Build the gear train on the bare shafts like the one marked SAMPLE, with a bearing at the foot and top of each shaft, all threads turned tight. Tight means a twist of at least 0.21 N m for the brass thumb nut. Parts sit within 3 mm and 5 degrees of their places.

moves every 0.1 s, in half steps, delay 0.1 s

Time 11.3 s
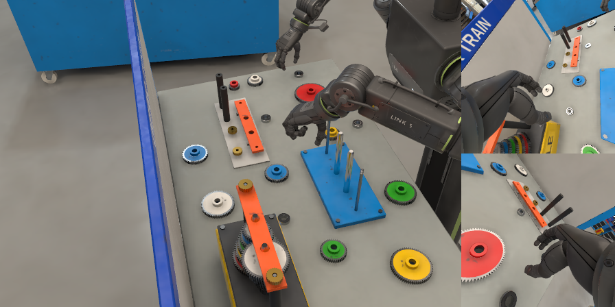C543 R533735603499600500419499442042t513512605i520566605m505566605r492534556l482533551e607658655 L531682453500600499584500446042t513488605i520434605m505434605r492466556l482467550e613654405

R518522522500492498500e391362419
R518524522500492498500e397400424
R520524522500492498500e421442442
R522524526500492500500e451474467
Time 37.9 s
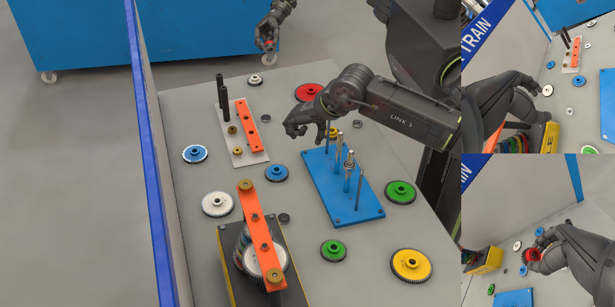C543 R516690565510527404410544504022t512521604i520556605m505556605r491535547l482535543e590678655 L531682453500600499584500446042t513488605i520434605m505434605r492466556l482467550e614654405

R501446474429524423500
R498448478431522421500
R496450481432520419500
R491452485434520417500
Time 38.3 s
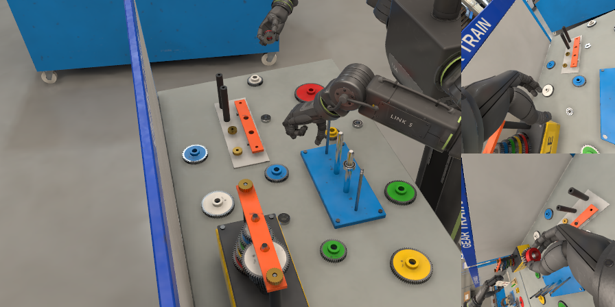C543 R516680560498484401438577489022t512521604i520556605m505556605r491535547l482535543e589677655 L531682453500600499584500446042t513488605i520434605m505434605r492466556l482467550e614654405

R489454489434518415500
R485458490434518413500
R483464492434516411500
R483468492437514409500
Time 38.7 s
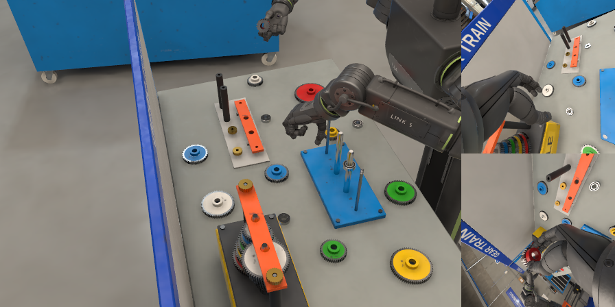C543 R513671559472455415477589461022t512521604i520556605m505556605r491535547l482535543e587676654 L531682453500600499584500446042t513488605i520434605m505434605r492466556l482467550e614654405

R480472494437512407500
R481478492437510405500
R479482492439510404500
R479488490439508404500
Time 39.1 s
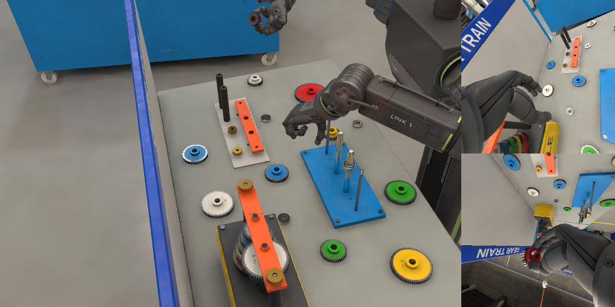C543 R508667558440451436517570431022t512521604i520556605m505556605r491535547l482535543e585675654 L531682453500600499584500446042t513488605i520434605m505434605r492466556l482467550e614654405

R479492486441508404500
R482498482443508402500
R484504478445506402500e473482489 Le498500502
R486508475446506400500
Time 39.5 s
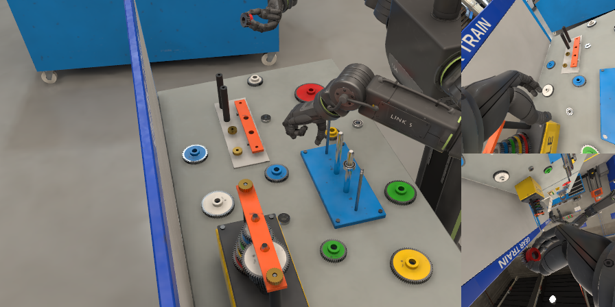C543 R503666557415474453540526412022t512521604i520556605m505556605r491535547l482535543e581674652 L531682453500600499584500446042t513488605i520434605m505434605r492466556l482467550e614654405

R491512469450506401500
R494518463451506401500
R500522456457506401500
R505528448461506402500
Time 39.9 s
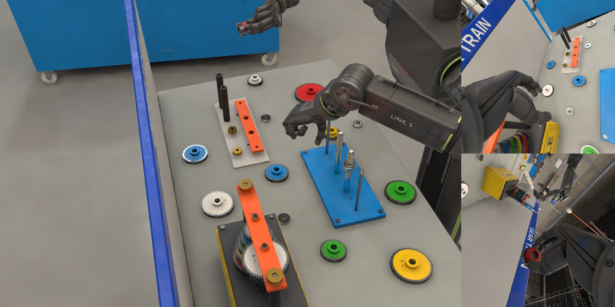C543 R500670552410512459537475411022t512521604i520556605m505556605r491535547l482535543e576671650 L531682453500600499584500446042t513488605i520434605m505434605r492466556l482467550e614654405

R512532441467504402500
R521536432473504405500
R530542425481502410500
R540546418490500415500
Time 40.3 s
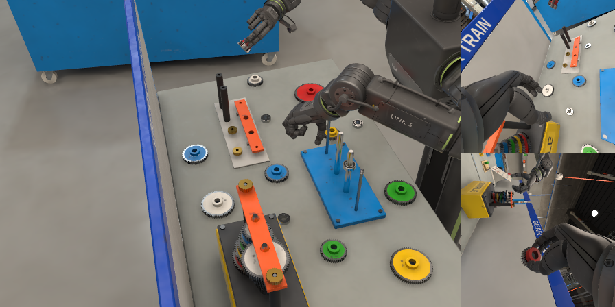C543 R502676542427551455510443419022t512521604i520556605m505556605r491535547l482535543e568667646 L531682453500600499584500446042t513488605i520434605m505434605r492466556l482467550e614654405

R553548413500496422500e437468446
R565550410507492428500e436462437
R577550409516488437500
R587552408521482446500
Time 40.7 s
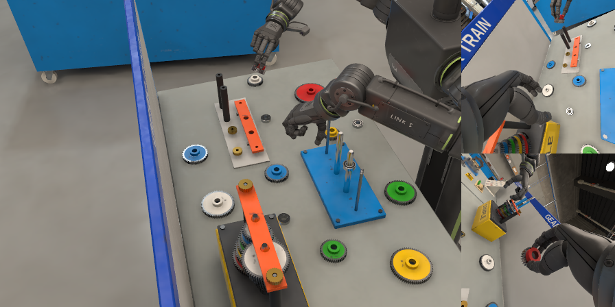C543 R510685528458577452483442420022t512521604i520556605m505556605r491535547l482535543e558662637 L531682453500600499584500446042t513488605i520434605m505434605r492466556l482467550e614654405

R597550411528476457500
R605550416532468465500t500518495m500491496r500501499
R609548418537462475500
R607546418538456484500
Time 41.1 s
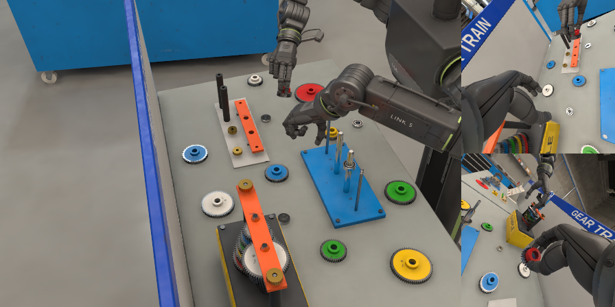C543 R526695513487592462480460411022t512521604i520556605m505556605r491535547l482535543e548654624 L531682453500600499584500446042t513488605i520434605m505434605r492466556l482467550e614654405

R599540411539450494500
R590534402536444500500e448492352
R580526399532442503500e457504347
R572518401525442507500e469512350
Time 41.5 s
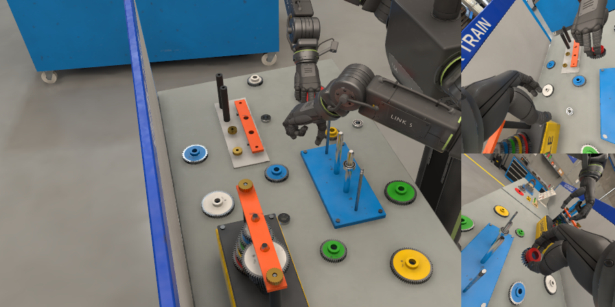C543 R542702499501598482503482402022t511521604i520556605m506556605r491536547l482535543e538650603 L531682453500600499584500446042t513488605i520434605m505434605r492466556l482467550e614654405

R565510412520446506500t503518495
R562504424514450505500
R556502437508458505500
R551500451506464503500
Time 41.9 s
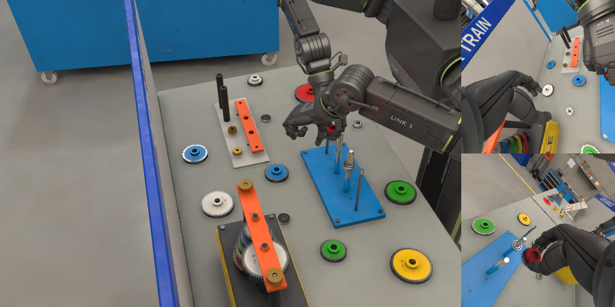C543 R553705484501600497535497406022t512521604i520556605m506556605r491536547l482535543e534652580 L531682453500600500584500446042t513488605i520434605m505434605r492466556l482467550e614654405

R542500462504472502500
R533498473502476500500
R524498482500484500500
R515498491
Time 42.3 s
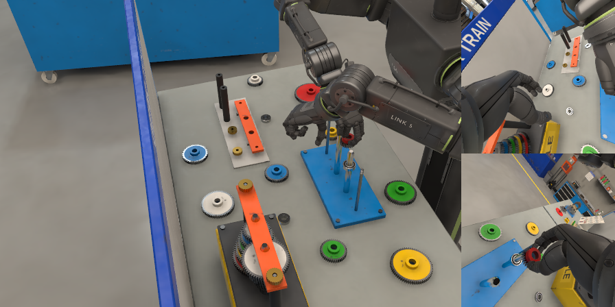C543 R560705476500600500552500414022t512521604i520556605m506556605r491536547l482535543e534655568 L531682453500600500584500446042t513488605i520434605m505434605r492466556l482467550e614654405

R508498499
hold
hold
hold
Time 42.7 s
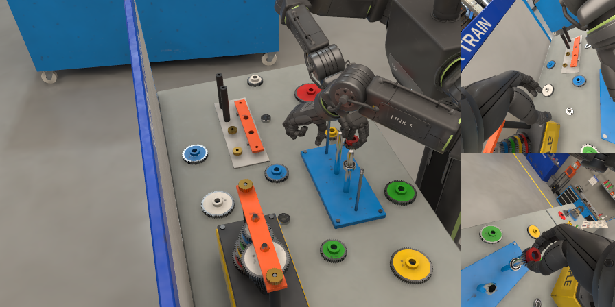C543 R562705475500600500555500416022t512521604i520556605m506556605r491536547l482535543e534656566 L531682453500600500584500446042t513488605i520434605m505434605r492466556l482467550e614654405

hold
hold
hold
R501500506
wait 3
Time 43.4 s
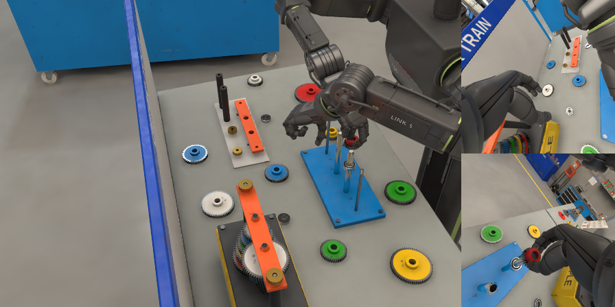C543 R562706475500600500555500416022t512521604i520556605m506556605r491536547l482535543e534656566 L531682453500600500584500446042t513488605i520434605m505434605r492466556l482467550e614654405

hold
R502514504t503521493i498490497m499490496e500502496
R504530504
R504544504
R502548504m500489496
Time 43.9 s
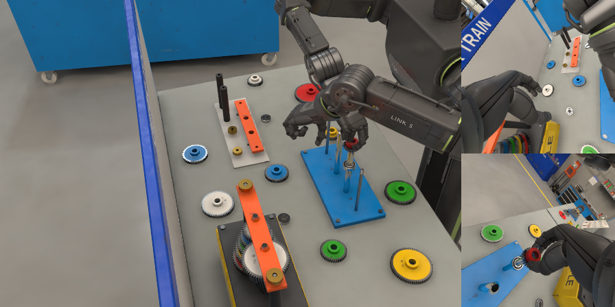C543 R562709475500600500555500416022t512521604i520556605m505556605r491536547l482535543e534657566 L531682453500600500584500446042t513488605i520434605m505434605r492466556l482467550e614654405

R502544502503500494500
R500540502505500486500
R500536504508500477500
R497530506511500471500
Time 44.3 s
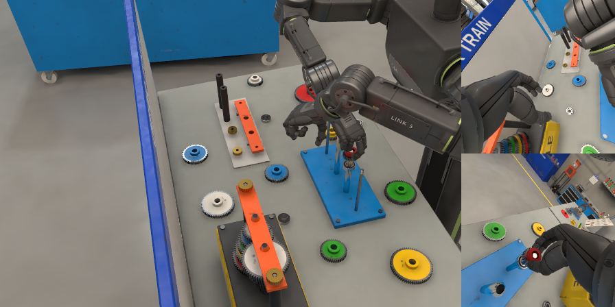C543 R562716475505600502555499416022t512522604i520556605m505556605r491536547l482535543e533662565 L531682453500600500584500446042t513488605i520434605m505434605r492466556l482467550e614654405

R499528506511500465500
R500526504514500463500e499558488
R500528504514500463500
R499528506513498465500
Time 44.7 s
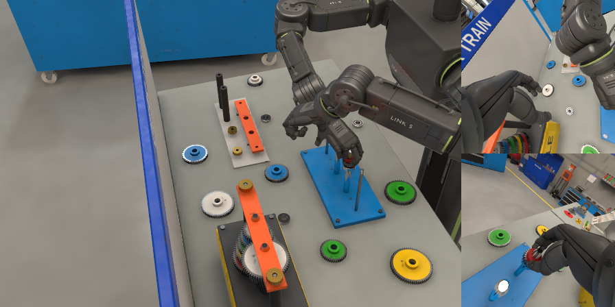C543 R562721475523597508554494416022t511522604i520556605m505556605r491536547l482535543e532671564 L531682453500600500584500446042t513488605i520434605m505434605r492466556l482467550e614654405

R501532506511498471500
R501544506508498479500
R503560506505500486500i498488496m500489497
R505574509
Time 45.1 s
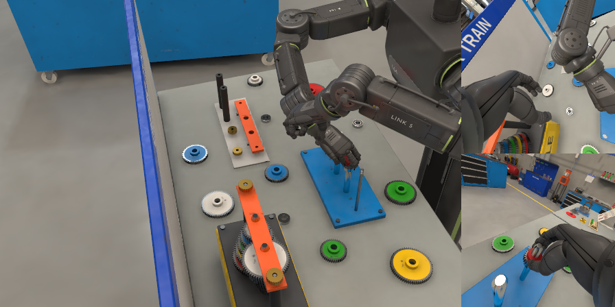C543 R561723475538592512553489416021t514523604i520556605m505557603r491536547l482535543e533679562 L531682453500600500584500446042t513488605i520434605m505434605r492466556l482467550e614654406

R507580509e506544497
R507582509e507540495
R509582509
R509582509
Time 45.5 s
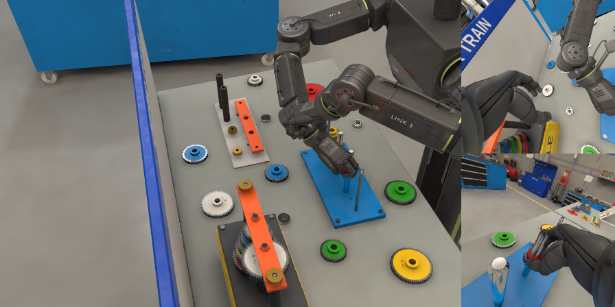C543 R561732475540591512552489416021t516523603i520557605m505556602r491536547l482535543e533685561 L531682453500600500584500446042t513488605i520434605m505434605r492466556l482467550e614654405

R509580509
R509580511
R509576511
R507568511
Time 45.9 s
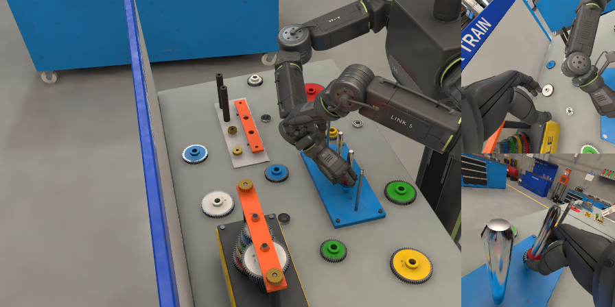C543 R561742475540591512552489416021t517523603i520557605m505556602r491536547l482535543e534690560 L531682453500600500584500446042t513488605i520434605m505434605r492466556l482467550e614654405

R507552511
hold
hold
R507526509
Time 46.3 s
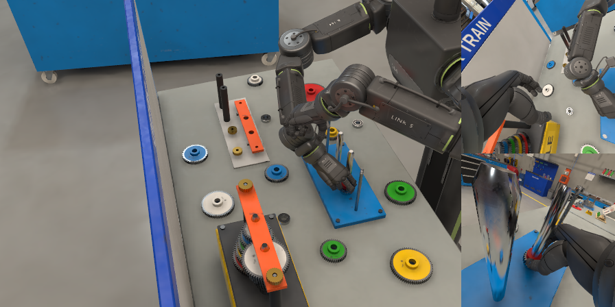C543 R561746475540591512552489416021t517523603i520557605m505556602r491536547l482535543e535694560 L531682453500600500584500446042t513488605i520434605m505434605r492466556l482467550e614654405

hold
hold
R507528511
R507532511
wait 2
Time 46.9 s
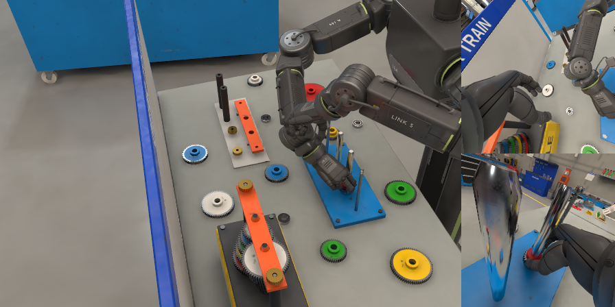C543 R561746475540591512552488416021t517523603i520557605m505556602r491536547l482535543e535694560 L531682453500600500584500446042t513488605i520434605m505434605r492466556l482467550e614654405

hold
R507514509t498510498i499494499m500495500 L516504518500508500500
R507500509t500499500i500499500m500499500e498490498 L532508537500518500500
R507494509i500501500m500501500e498488500 L556512564500532500500
R507488509t500498500i500501500 L572514581500540500500
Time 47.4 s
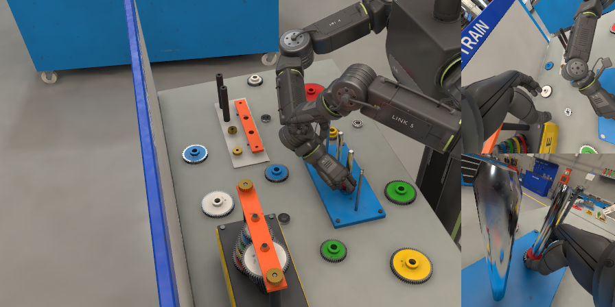C543 R561746475540591513553489416022t517522604i520558606m505556601r491536547l482535543e535694560 L533683455500600500582500443042t513488605i520434605m505434605r492466556l482467550e614655405

R507478509t500498500i500502500m500502501 L585516595500546500500
R502466504t500497500i500503500m500502500 L589518599500548498500
R483450492t498493501i500508500m500508502r500499503l500500501 L589520599500550498500
R459440484500502502500t497493501l501498503 L587522599502550498500
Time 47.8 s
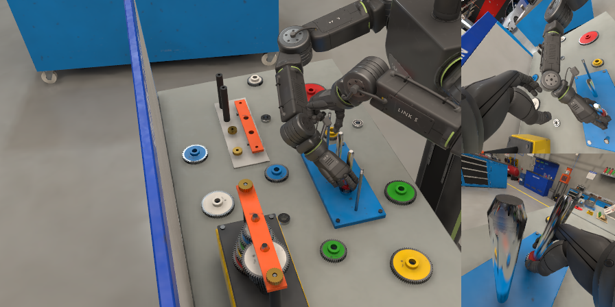C543 R562743476540591514553490416027t517520604i520560606m505559602r491536547l482535543e535691560 L545685469500600499566500425042t513488605i520434605m505434605r492466556l482467550e615655405

R434436499499510506500t497495500r500498506l500498504 L583528599502550498500
R417436528497518512500t497497500m500501501r500500504l500499502e482450544 L579534598502550498500e467486513
R413444564494528518500r500500502l500500501e475446590 L573542598500550498500
R419452590494532522500r500500502l501500501e478444620 L565550599500550498500
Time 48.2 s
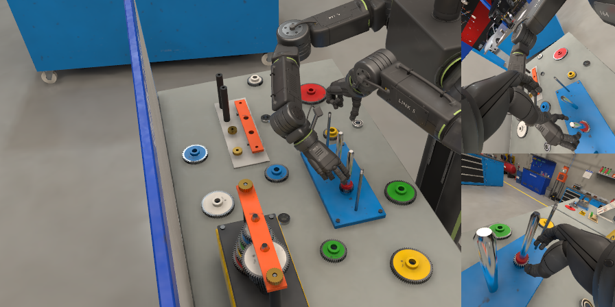C543 R553734475538592512549491413041t514513604i520566606m505567604r492534552l482533547e533686562 L559690485500600499542500409042t513488605i520434605m505434605r492466556l482467550e612655406

R437464612496534524500e486444639 L557560596502550500500
R453474626498534524500l500500501e499442649 L549568593502550500500
R471482634500534522500r500500502l500500501 L543578593502550500500
R484488637500532522500m501501500l500500501 L537584592502550498500
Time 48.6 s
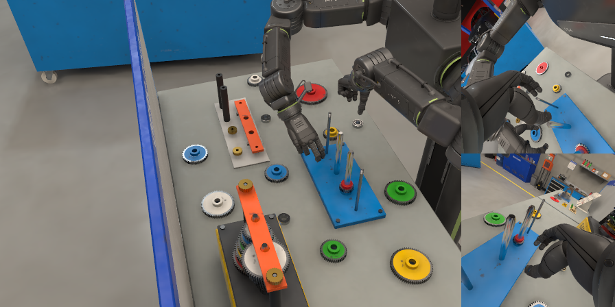C543 R540727491526596503533494406042t513512604i520567606m505566605r492534554l482533548e530676584 L568699500500600499515499401042t513488605i520434605m505434605r492466556l482467550e601652410

R490490640500532522500l500500501 L533590592502550498500
R492492640502530522500l500500501e554458644 L529592591502550500500
R494492638504530520500e565466637 L529594591502550500500
R495494634504530520500l501500501e574476628 L527594591502550500500
